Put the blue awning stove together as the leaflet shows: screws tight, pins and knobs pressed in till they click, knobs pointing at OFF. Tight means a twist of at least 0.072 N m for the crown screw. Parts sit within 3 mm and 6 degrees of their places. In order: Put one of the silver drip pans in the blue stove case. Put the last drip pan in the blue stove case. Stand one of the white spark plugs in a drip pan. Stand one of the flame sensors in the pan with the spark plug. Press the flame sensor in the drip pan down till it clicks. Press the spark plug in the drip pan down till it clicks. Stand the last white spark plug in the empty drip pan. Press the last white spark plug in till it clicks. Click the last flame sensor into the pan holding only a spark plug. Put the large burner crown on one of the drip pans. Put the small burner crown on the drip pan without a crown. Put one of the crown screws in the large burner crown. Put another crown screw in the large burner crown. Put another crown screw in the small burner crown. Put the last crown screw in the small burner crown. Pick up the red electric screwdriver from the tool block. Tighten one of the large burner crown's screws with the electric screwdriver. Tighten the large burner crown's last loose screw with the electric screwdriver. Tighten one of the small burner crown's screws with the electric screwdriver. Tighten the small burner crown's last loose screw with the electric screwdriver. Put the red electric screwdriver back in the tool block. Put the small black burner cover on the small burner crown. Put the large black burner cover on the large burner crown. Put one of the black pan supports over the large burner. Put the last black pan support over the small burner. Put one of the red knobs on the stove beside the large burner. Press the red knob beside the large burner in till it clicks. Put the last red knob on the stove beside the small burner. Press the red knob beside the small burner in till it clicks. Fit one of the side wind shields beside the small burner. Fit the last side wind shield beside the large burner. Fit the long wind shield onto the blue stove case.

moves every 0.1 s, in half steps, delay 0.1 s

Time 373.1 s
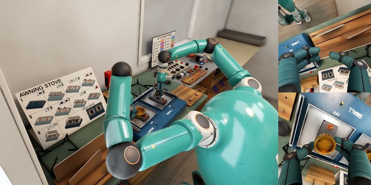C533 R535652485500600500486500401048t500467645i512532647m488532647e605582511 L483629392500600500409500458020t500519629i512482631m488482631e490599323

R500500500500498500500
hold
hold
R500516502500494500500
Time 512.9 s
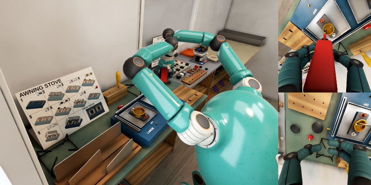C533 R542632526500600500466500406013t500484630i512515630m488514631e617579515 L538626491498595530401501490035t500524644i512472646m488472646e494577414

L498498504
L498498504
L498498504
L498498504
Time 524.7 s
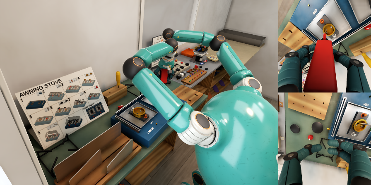C533 R542632526500600500466500406013t500484630i512515630m488514631e617579515 L539628491498595530401501490035t500524644i512472646m488472646e494578414

L500498504
L500498502
hold
L500498502
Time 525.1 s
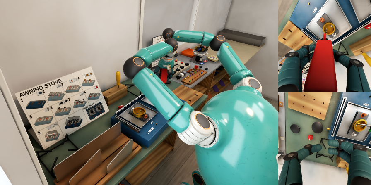C533 R542632526500600500466500406013t500484630i512515630m488514631e617579515 L538628492498595530401501490035t500524644i512472646m488472646e494578415

L498498502
L496498502
hold
L498498502
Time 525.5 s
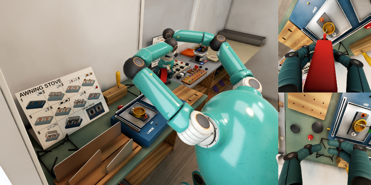C533 R542632526500600500466500406013t500484630i512515630m488514631e617579515 L538628493498595530401501490035t500524644i512472646m488472646e494578415

L498498502
L496498500
L496496500
hold
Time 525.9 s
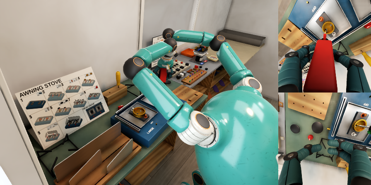C533 R542632526500600500466500406013t500484630i512515630m488514631e617579515 L537628493498595530401501490035t500524644i512472646m488472646e494578415

hold
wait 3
L500498500
L498498500
hold
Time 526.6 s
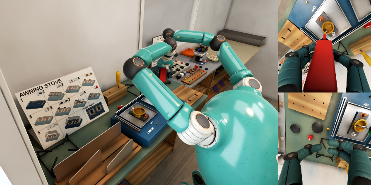C533 R542632526500600500466500406013t500484630i512515630m488514631e617579515 L537628493498595530401501490035t500524644i512472646m488472646e494578415

L498500500
L498500500
L496498500
hold
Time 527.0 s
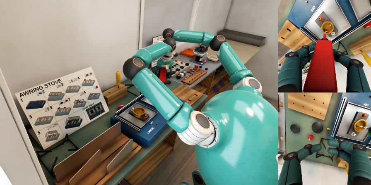C533 R542632526500600500466500406013t500484630i512515630m488514631e617579515 L536628493498595530401501490035t500524644i512472646m488472646e494578415

hold
L502492500
L502484498
L500484494
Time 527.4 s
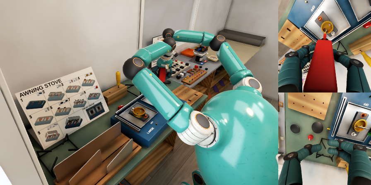C533 R542632526500600500466500406013t500484630i512515630m488514631e617579515 L536627493498595530401501490035t500524644i512472646m488472646e494578415

L496488488
L492492482
L490494480
L494496486
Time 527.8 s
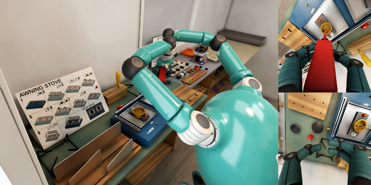C533 R542632526500600500466500406013t500484630i512515630m488514631e617579515 L535625490498595530401501490035t500524644i512472646m488472646e492577411

hold
hold
hold
hold
L496502504
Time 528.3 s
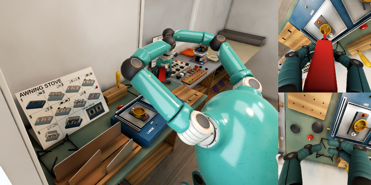C533 R542632526500600500466500406013t500484630i512515630m488514631e617579515 L535625489498595530401501490035t500524644i512472646m488472646e492577411

L494506510
L496508508
L498508504
L500508502
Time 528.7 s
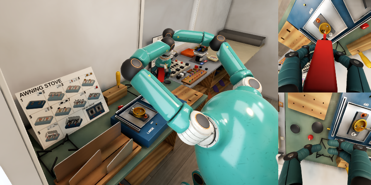C533 R542632526500600500466500406013t500484630i512515630m488514631e617579515 L534627491498595530401501490035t500524644i512472646m488472646e492578412

L500508500
L500504500
hold
L502498500
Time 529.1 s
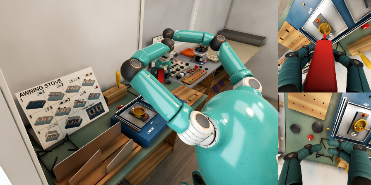C533 R542632526500600500466500406013t500484630i512515630m488514631e617579515 L534628491498595530401501490035t500524644i512472646m488472646e492579412

L504498500
L504498502
L504496502
L504496500
L504498500
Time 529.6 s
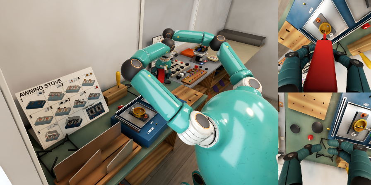C533 R542632526500600500466500406013t500484630i512515630m488514631e617579515 L534628491498595530401501490035t500524644i512472646m488472646e492579413

L504498500
L504498500
L504498502e506492500
L504498502
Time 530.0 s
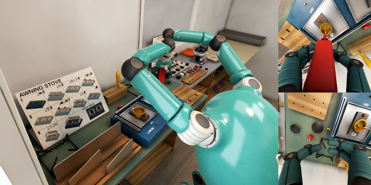C533 R542632526500600500466500406013t500484630i512515630m488514631e617579515 L535628491498595530401501490035t500524644i512472646m488472646e493579413

L504498502
L504498500
L502498500
hold
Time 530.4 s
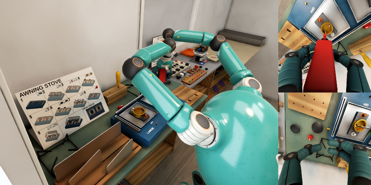C533 R542632526500600500466500406013t500484630i512515630m488514631e617579515 L536628492498595530401501490035t500524644i512472646m488472646e494578413

hold
hold
hold
L500490498
L500484498
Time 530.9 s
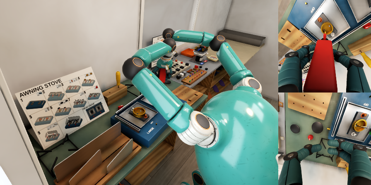C533 R542632526500600500466500406013t500484630i512515630m488514631e617579515 L536628492498595530401501490035t500524644i512472646m488472646e494578413

L504486502
L508494504
L508500504
L504504502
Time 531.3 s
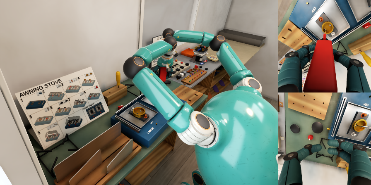C533 R542632526500600500466500406013t500484630i512515630m488514631e617579515 L537626492498595530401501490035t500524644i512472646m488472646e494577414

hold
hold
L500498500
L498498502
hold
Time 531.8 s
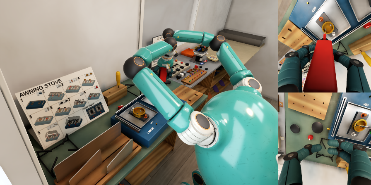C533 R542632526500600500466500406013t500484630i512515630m488514631e617579515 L537627493498595530401501490035t500524644i512472646m488472646e495577414

L498498502
L498498502
L496498502
hold
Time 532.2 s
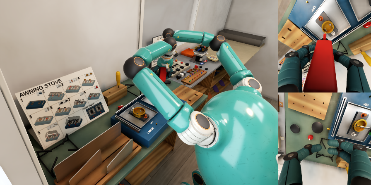C533 R542632526500600500466500406013t500484630i512515630m488514631e617579515 L537627493498595530401501490035t500524644i512472646m488472646e495577414

L496498500
L496498500
L496498500
L496498500
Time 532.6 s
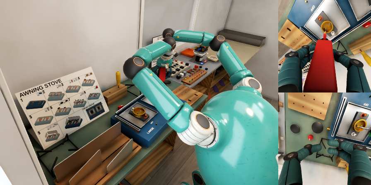C533 R542632526500600500466500406013t500484630i512515630m488514631e617579515 L536627493498595530401501490035t500524644i512472646m488472646e494578414

hold
L498498500
hold
L500498500
hold
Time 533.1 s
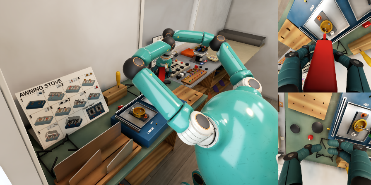C533 R542632526500600500466500406013t500484630i512515630m488514631e617579515 L535627494498595530401501490035t500524644i512472646m488472646e494578414

hold
L500494498
L500490494
L498492490
L496498488
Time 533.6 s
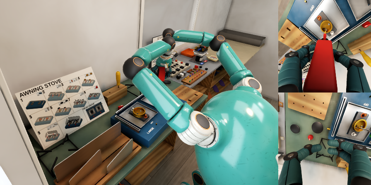C533 R542632526500600500466500406013t500484630i512515630m488514631e617579515 L535626493498595530401501490035t500524644i512472646m488472646e494578414

L496502490
L498504492
L500508496
L500510500
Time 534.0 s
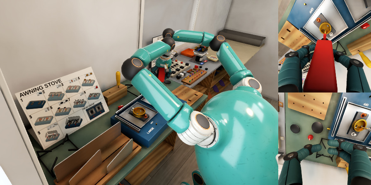C533 R542632526500600500466500406013t500484630i512515630m488514631e617579515 L534626491498595530401501490035t500524644i512472646m488472646e493578412

hold
hold
hold
L502498500
hold
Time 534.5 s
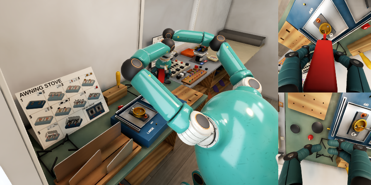C533 R542632526500600500466500406013t500484630i512515630m488514631e617579515 L534628491498595530401501490035t500524644i512472646m488472646e492578412

L502498502
hold
L502498500
L502498500
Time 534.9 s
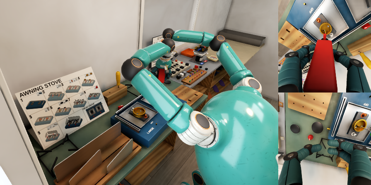C533 R542632526500600500466500406013t500484630i512515630m488514631e617579515 L535628491498595530401501490035t500524644i512472646m488472646e493578413

L502498502
L502498502
hold
L502498500
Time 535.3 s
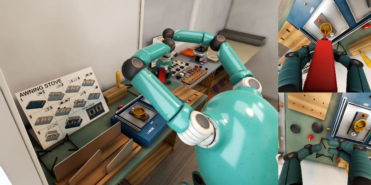C533 R542632526500600500466500406013t500484630i512515630m488514631e617579515 L535628492498595530401501490035t500524644i512472646m488472646e493578413

hold
L502498502
hold
hold
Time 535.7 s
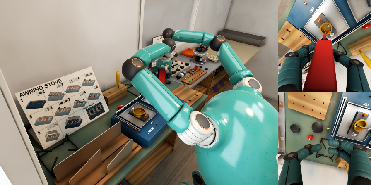C533 R542632526500600500466500406013t500484630i512515630m488514631e617579515 L535628492498595530401501490035t500524644i512472646m488472646e493578413

hold
hold
L500496496
L500496494
L502496494m500531488
